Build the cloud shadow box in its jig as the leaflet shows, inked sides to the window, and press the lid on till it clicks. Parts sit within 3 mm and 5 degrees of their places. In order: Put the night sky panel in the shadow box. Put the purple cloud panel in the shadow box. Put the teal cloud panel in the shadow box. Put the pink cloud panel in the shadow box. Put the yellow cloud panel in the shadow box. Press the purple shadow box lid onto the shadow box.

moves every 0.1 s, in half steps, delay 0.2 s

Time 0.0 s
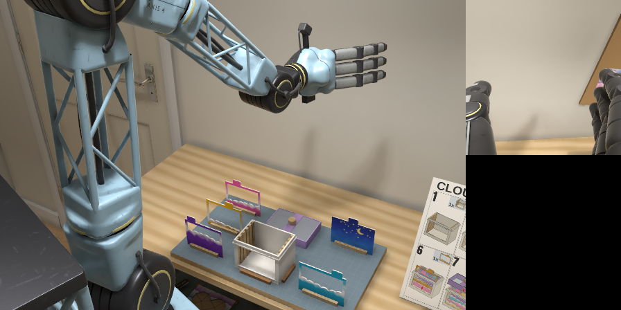C531 R557607535565509575576487436152t500408676i530590678m500590678r470590678e453530413

hold
B495500500
B482500500
B468500501
B462500501
B468500501
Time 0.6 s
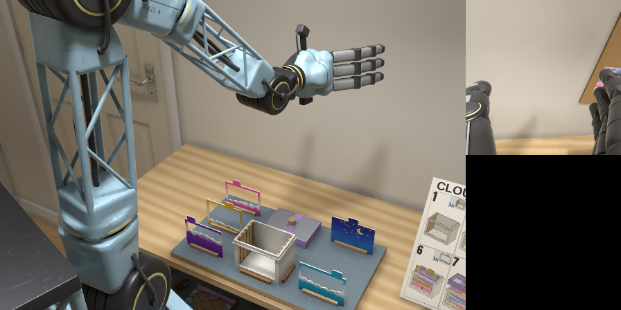C531 R553608531565509575576487436152t500408676i530590678m500590678r470590678e448531409

B483500500
hold
hold
hold
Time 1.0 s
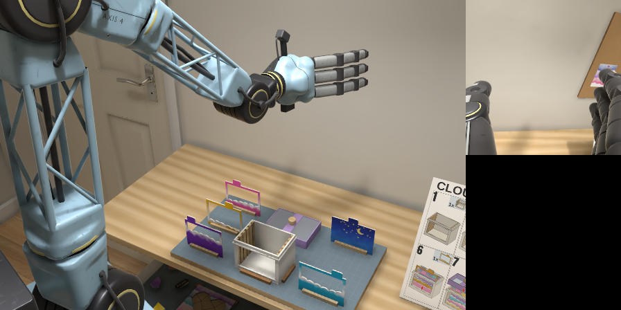C531 R546608525565509575576487436152t500408676i530590678m500590678r470590678e442530403

hold
Ri500502499r500502499
Ri500510495r500510495
Ri500520490r500520490
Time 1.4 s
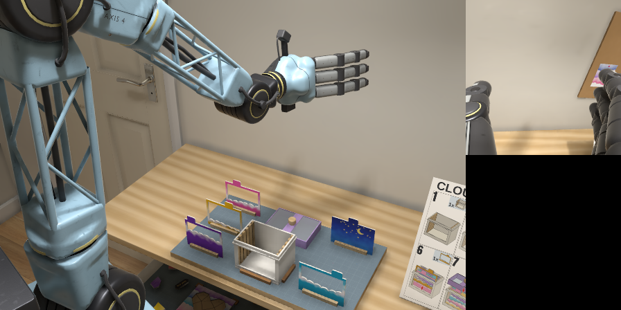C531 R546608525565509575576487436152t500408676i530590678m500590678r470590678e442530403

Ri500523487r500523487
Ri500525484r500525484
Ri500516489r500516489
Ri500511491r500511491
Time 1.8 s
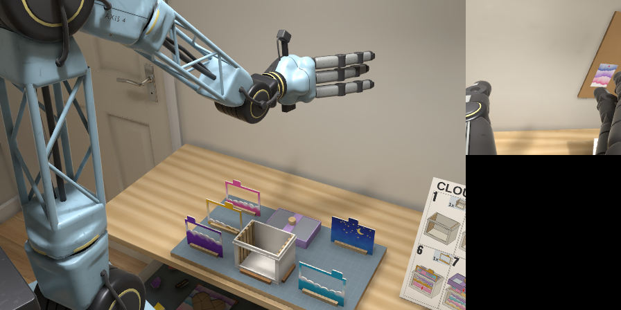C531 R546608525565509575576487436152t500407676i530614665m500590678r470614665e442530403

Ri500504496r500504496
hold
R502506498496498499500t500503500m500497500
R505516497490494498500t500507500m500494500
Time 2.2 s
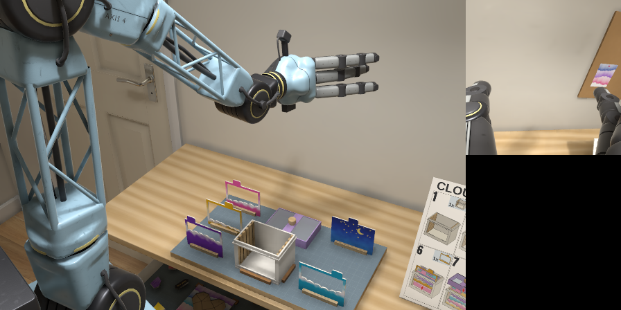C531 R546608525565509575576487436152t500407676i530624657m500590678r470624657e442530403

R509528496480490496500t500509500m500491500
R511540494472486496500t500511500m500490500
R512548492468484495500t500510499m500489499
R514552491464482494500t500509499m500489499
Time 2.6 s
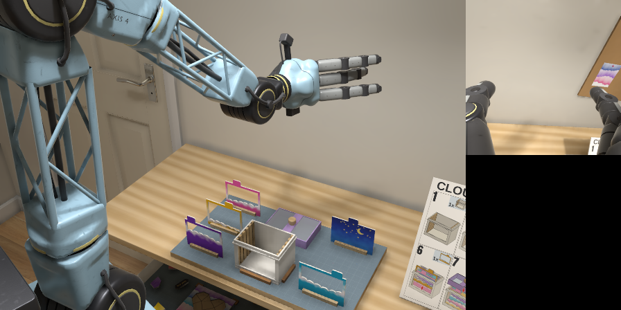C531 R547613525561517578579477443141t500417676i530625657m500581679r470625657e443531404

R514554493464482494500t500507500m500490500
R514554493464482494500t500506500m500490500
R514552493464482494500t500506500m500489500
R514550493462482494500t500507500m500488500
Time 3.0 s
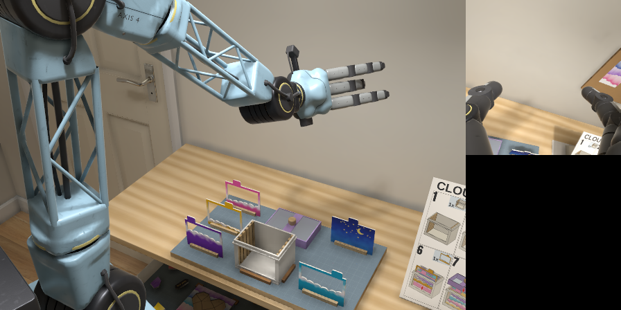C531 R550625523552534578584462461119t500426676i530625657m500568678r470625657e446531408

R514552493464482494500t500508500m500488500
R514550493466482495500t500508500m500488500
R511550494466484495500t500509500m500488500
R511546494468484495500t500509500m500489500
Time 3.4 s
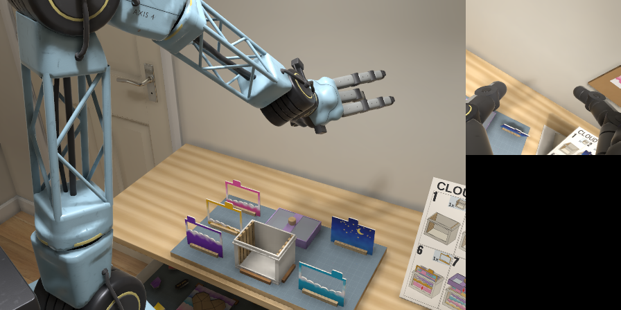C531 R553637521543553573585450486094t500435676i530625657m500552678r470625657e450532413

R511546494468484495500t500509499m500495500
R513544495468484495500t500509500m500495500
R511544494469486493500t500509500e511508541
R511546494469486493500t500509500e505510552
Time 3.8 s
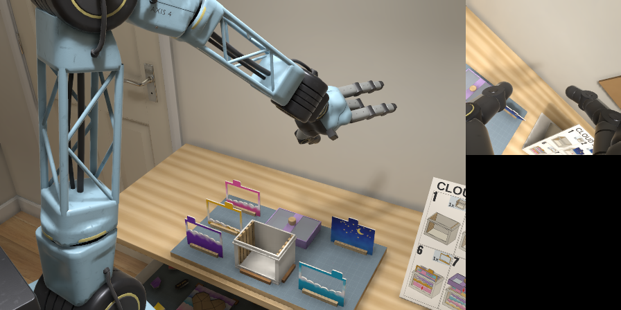C531 R555645520539565566584446505078t500443676i530625657m500545678r470625657e454533418

R509550496467484493500t500510500m500499500e503514560
R513552497466482495500t500505500i500498502m500490499r500498502
R513552495466482495500t500501500i500501500m500499500r500501500
R514552493464482494500t500502500m500501500
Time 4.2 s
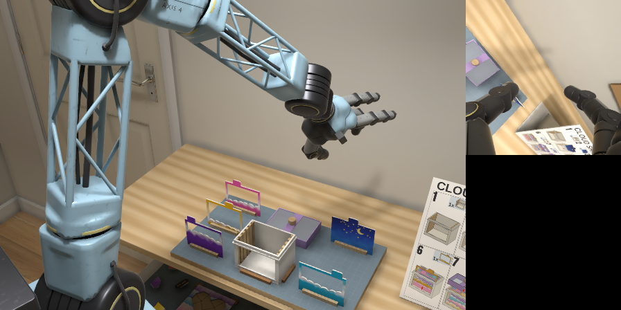C531 R558656519534578553579446529063t500453676i530624657m500539678r470624657e456535429

R513554497463484492500t500503500
R511556494463484492500e489530590
R511554494463482492500e480538602
R513554497462482494500e471548612
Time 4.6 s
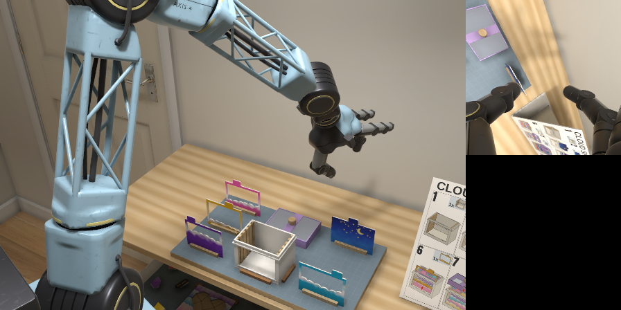C531 R560666518533586538572451549064t500454676i530624658m500542678r470624658e456540444

R513554497464482494500e466558617
R513556497465482492500e461566621
R511554496465482492500e465570611
R511554496465484492500e475568597
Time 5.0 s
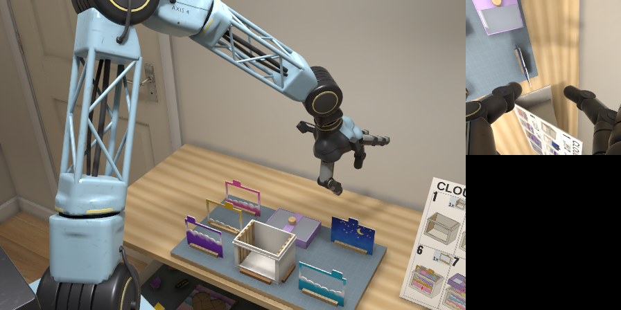C531 R563678517533592520562463569063t500455676i530623658m500542678r470623658e450551467

R511562494465484492500e483568586
R511566496467484493500
R504562499473486494500e482572574
R502550500482492496500e479564561
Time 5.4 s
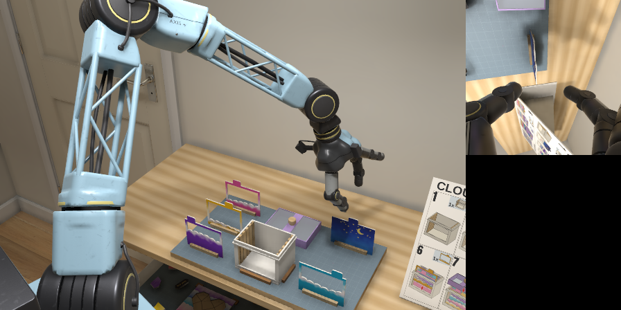C531 R566692516537593499550481584063t500455676i530623658m500542678r470623658e446565486

R498530500490496498500
hold
hold
hold
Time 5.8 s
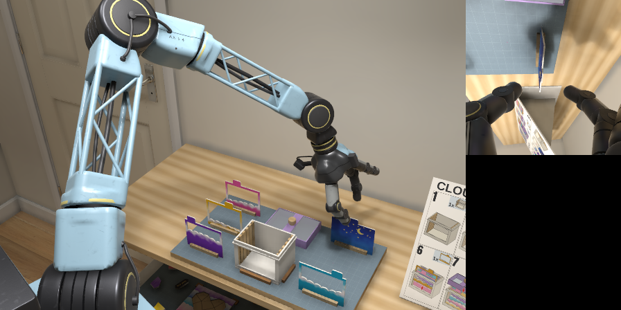C531 R566697515538592494548486587063t500455676i530623658m500542678r470623658e444574494

R504506499502500498500t500502500m500498500
R507510495t500505500m500495500e502508509
R510514494t500505500e501514513
R507514497t500505500m500495500e501514513
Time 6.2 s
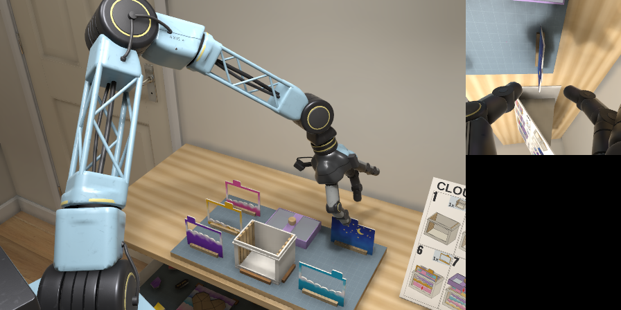C531 R566698515539592495548485587061t500456676i530623658m500540678r470623658e444575494

R505514497t500506500m500495500e503510507
R503512497t500506500m500495500e503506505
R500512498t500506500m500495500e503504503
R500510500t500506499m500495500e503504503
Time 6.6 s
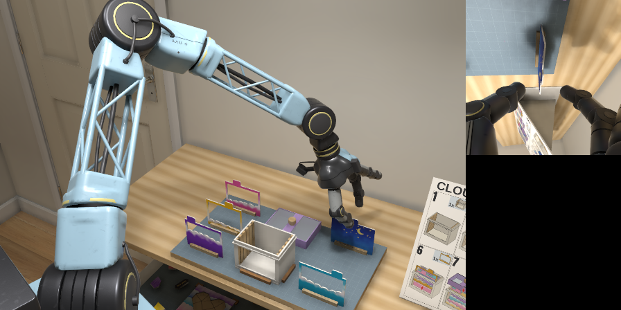C531 R567701515539592495547485587049t500462676i530623658m500534678r470623658e445577496

R502510500t500506499m500495500e503504503
R502510500t500506500m500495500e503502503
R502508500t500505500m500495500e503502503
R500508500t500504500m500495500e502502502
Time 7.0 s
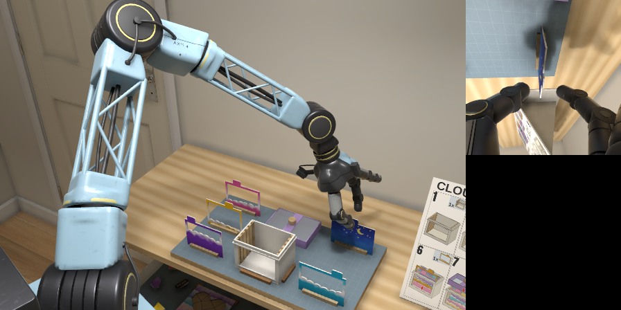C531 R567703515539592495548485587037t500469676i530623658m500529678r470623658e445578497

R500508500t500505500m500495500e502502500
R500508500t500505500m500495500e502502500
R500506500t500505500m500495500e502502502
R498506500t500505500m500495500e500502502
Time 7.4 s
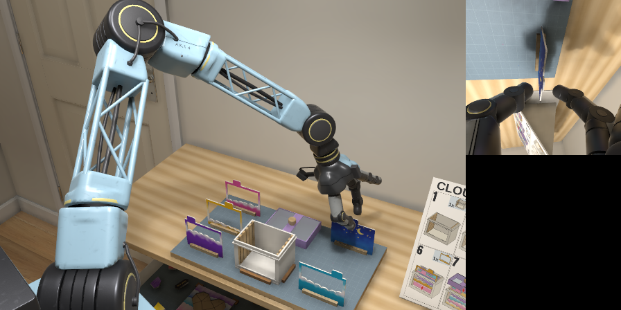C531 R568705515539592495548484587026t500474676i530623658m500523678r470623658e446579498

R500506500t500505500m500495500e500502502
R500504500t500505500m500495500e500502500
R500502500t500505500m500495500
Rt500505500m500495500
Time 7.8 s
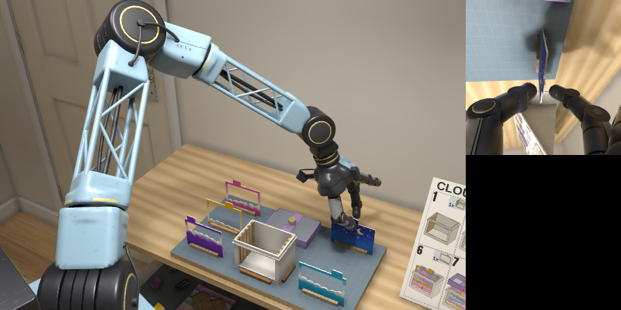C531 R568706515539592495548485587015t500479676i530623658m500517678r470623658e446579498

Rt500505500m500495500
Rt500505500m500495500
Rt500505500m500495500
Rt500505500m500495500
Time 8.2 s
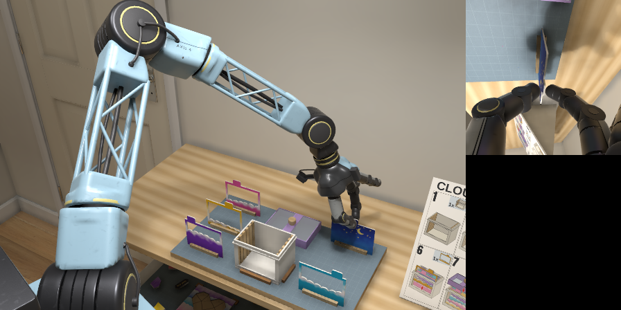C531 R567706515539592495548485587003t500485676i530623658m500511678r470623658e446579498

Rt500505500m500496500
Rt500504498i500501499m500492496r500501499
Rt500512494i500497502m500479489r500497502
Rt500519489i500494505m500468481r500494505
Rt500520489i500491507m500468481r500491507
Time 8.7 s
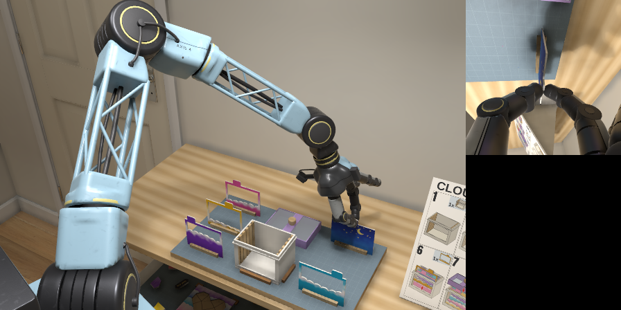C531 R567706515539592495548485587000t500488676i530622660m500509678r470622660e446579498

R500496500t500521489i500493505m500468481r500493505
R500484500t500520490i500495504r500495504
R500466498i500498501r500498501
R498446498
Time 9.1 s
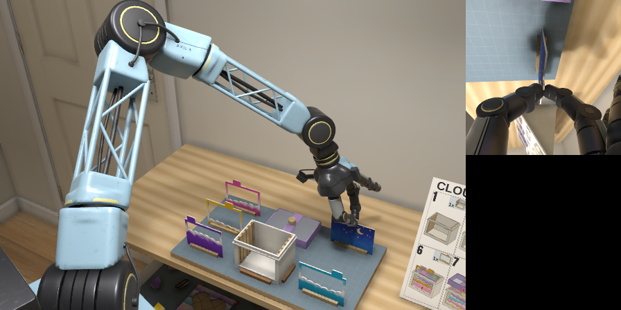C531 R568706515539592495548485587000t500489675i530609670m500508677r470609670e446579498

R500430498
R496412499i500496502r500496502e463476484
R488400499500500500500i500494503r500494503e450478483
R466400497
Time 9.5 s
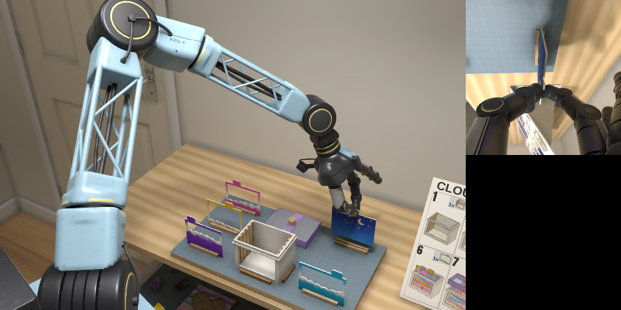C531 R567691514539592495547484587000t500489675i530608670m500508677r470608670e441574494

R444414494500500502500i500494503r500494503e425480477
R421442489499500504500i500494503r500494503e414488483
R405466487497500505500e411488478
R397486486497500505500i500495502r500495502e415484469
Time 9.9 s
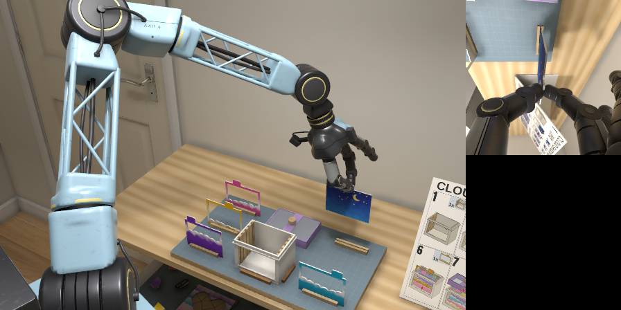C531 R557674513538592496547484587000t500489675i530600674m500508677r470600674e426569489

R393498483499500506500e418484462
R391504482499500506500e417488459
R389504484496502507500e416494461
R395506485e408516480
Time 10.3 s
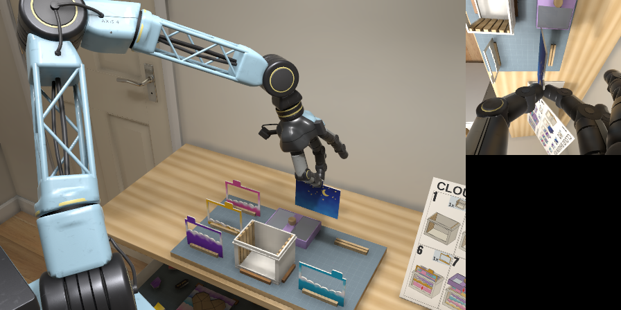C531 R538673510535594496547486587000t500489675i530595676m500508677r470595676e408565481

R408514488497500505500e417524486
R440526493e450520495
R473536494
R495528497
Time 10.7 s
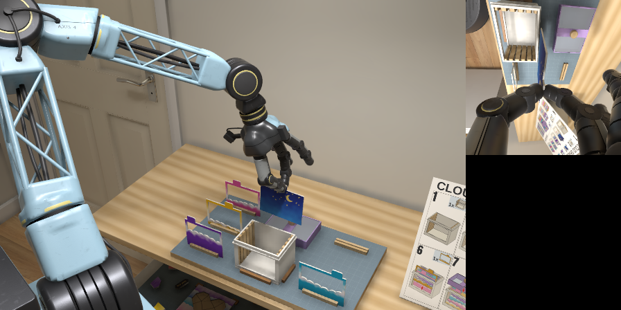C531 R517674508532595495548488587000t500489675i530595676m500508677r470595676e393568477

R498512500
R500500500500500502500
hold
hold
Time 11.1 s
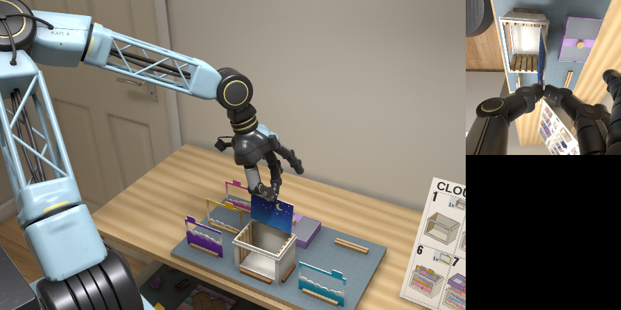C531 R515679507532595494548489587000t500489675i530595676m500508677r470595676e393569478

R498508500502500500500
R498516500504500499500
R500518500
R500514500
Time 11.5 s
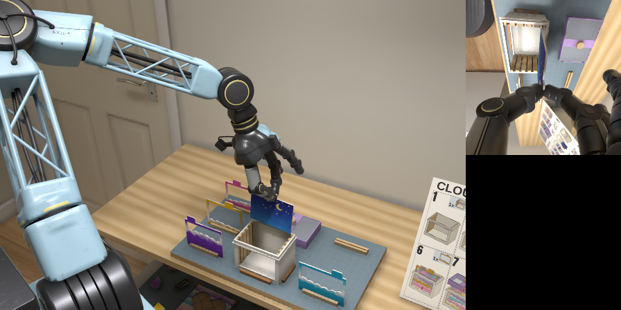C531 R515680507531595495548489587000t500489675i530595676m500508677r470595676e393569478

R502512498
R505510497
R505512497
R502514498
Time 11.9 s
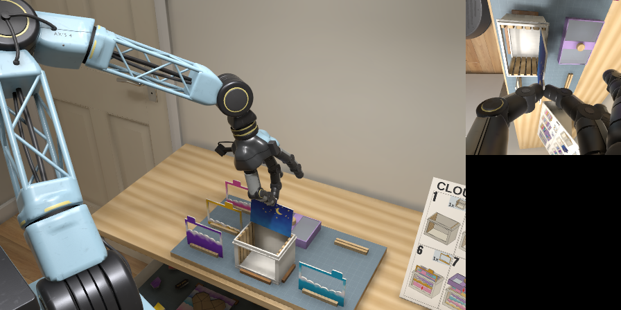C531 R516683507531595496548488587000t500489675i530595676m500508677r470595676e394569479

R498518502498500498500
R493522505497500493500e483516511
R489532506495500493500
R491540504495500493500
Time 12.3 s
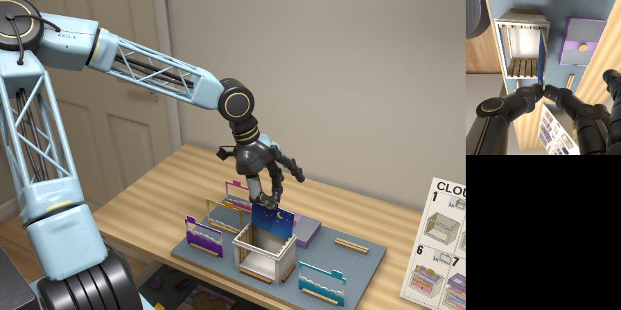C531 R516687508533594495548488587000t500489675i530595676m500508677r470595676e393572481

R496548501497500495500
R498550502499500496500
R500550500e510514519
R500546500
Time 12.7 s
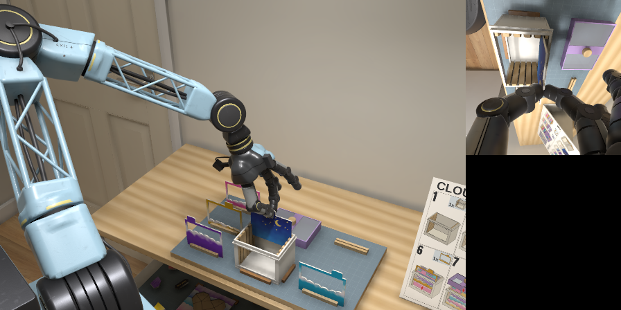C531 R514696508537593493548488587000t500489675i530595676m500508677r470595676e391578486

R500534500
R500522498
R500510500
hold
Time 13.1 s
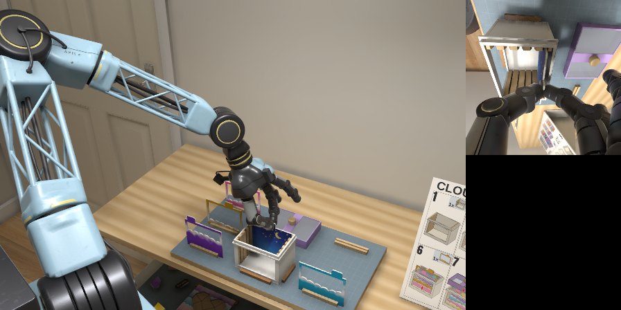C531 R515703508537593492548488587000t500489675i530595676m500508677r470595676e393580489

hold
hold
R500500500e508490493
Re519476488
Re526468483
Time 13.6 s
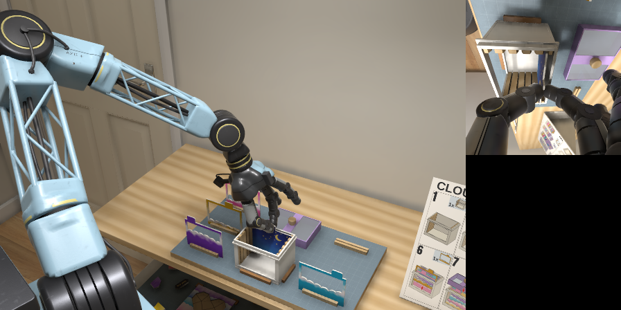C531 R514704508537593493547488587000t500489675i530595676m500508677r470595676e394579489

Re528466484
Re528470484
Re528470484
Rt500519491i500499500m500469482r500499500e528472484
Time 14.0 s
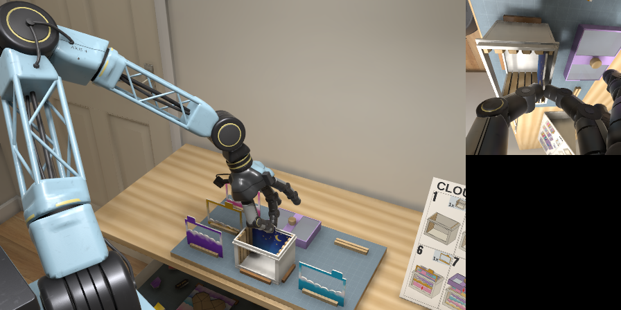C531 R514704508537593493548488587000t500489675i530595676m500508677r470595676e399573486

R500500500t500509496m500484493e525476487
R500502500t500499500i500501500m500499500r500501500e519484490
Ri500501500m500501500r500501500e511492494
R500502500
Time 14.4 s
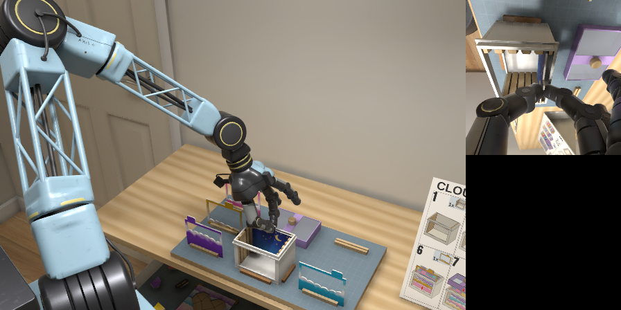C531 R514705508537593493548488587000t500488675i530594676m500509678r470594676e404568483

Rt500500499m500501499
Rt500499500m500501500
R500496500t500495500i500503498m500506500r500503498
R500490498t500489500i500516491m500512500r500516491
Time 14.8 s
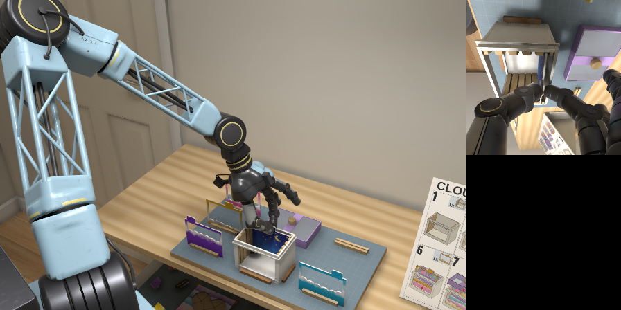C531 R514705508537593493548488587000t500487675i530595676m500510677r470595676e405568483

R498476500t500489500i500517491m500513500r500517491
R496460501t500494500i500516490m500507500r500516490
R474454507i500514490m500502501r500514490
R446458513i500512490r500512490e445488461
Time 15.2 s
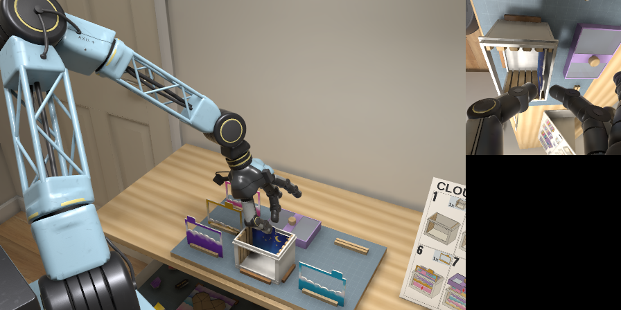C531 R514700508537593493547488587021t500477675i530611667m500522677r470611667e402566480

R418472519500500502500
R405488524i500505496m500499500r500505496
R400500525i500503498r500503498e421516466
R396504524e426516463
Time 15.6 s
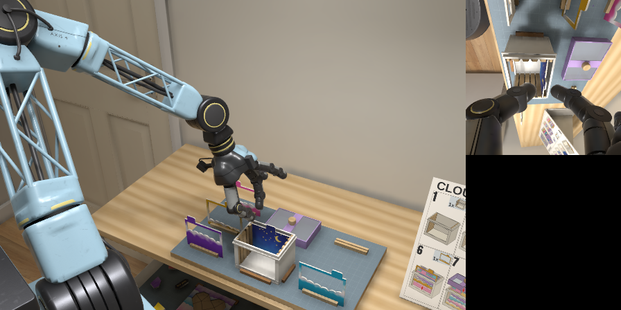C531 R499694512536593494548487587021t500477675i530623658m500521678r470623658e389565472

R397502522500500502500
R398502525
R403508524499500504500e444516467
R409514523501500504500e455514472
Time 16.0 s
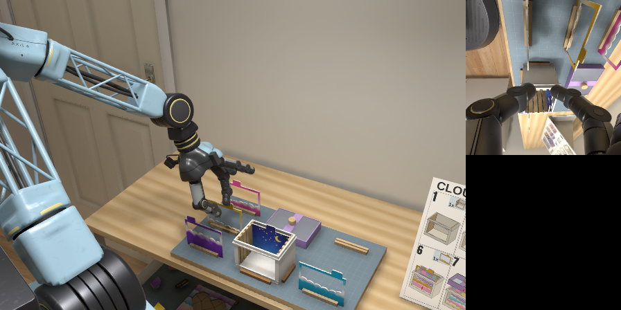C531 R475694518536593493548488587021t500477675i530625657m500521678r470625657e374569464

R437524517501500504500e466520488
R468536507501500504500e475532513
R493534503e487526520
Re497512512
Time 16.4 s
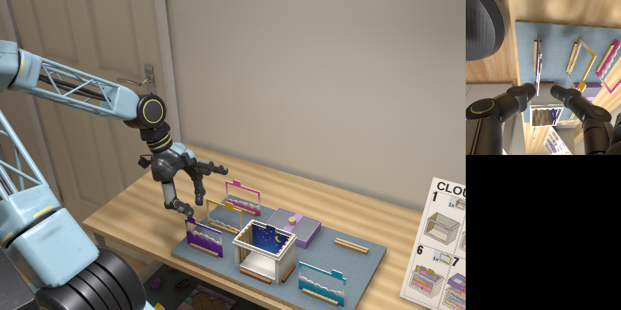C531 R464699521534594494548488587021t500477675i530625657m500521678r470625657e365574461

R502502498502500502500
hold
hold
hold
